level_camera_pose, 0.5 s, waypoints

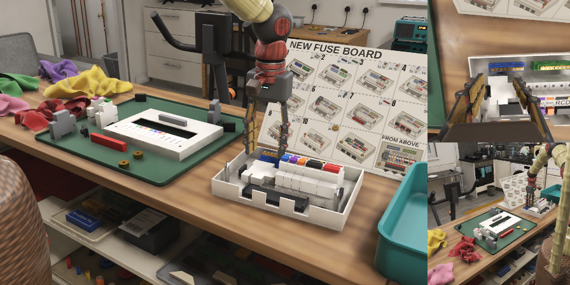R 120 409 866, 0 100 0, 88 0 -48, 61. Base. Camera 480, 0 42 91, 100 0 0
R530602467500600500588500452061 B500500500

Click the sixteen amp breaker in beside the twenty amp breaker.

R529611467500600500588500452061 B500501500
